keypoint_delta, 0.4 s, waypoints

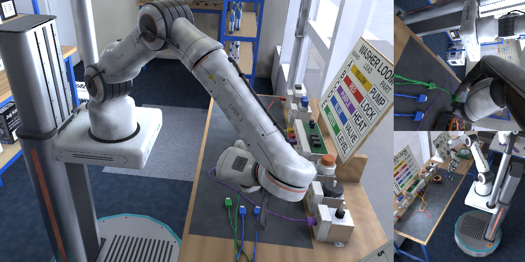R 146 586 694, 32 74 59, -85 -6 53, 4, tips 21 48 176, 22 83 177, 9 64 89, -14 60 80, -32 59 72. Base. Camera 1555, 1 52 85, 100 -3 0

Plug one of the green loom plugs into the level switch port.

R523494525547498448567498455t503526491i504475490m500500500r500500500l501500500 B500500500
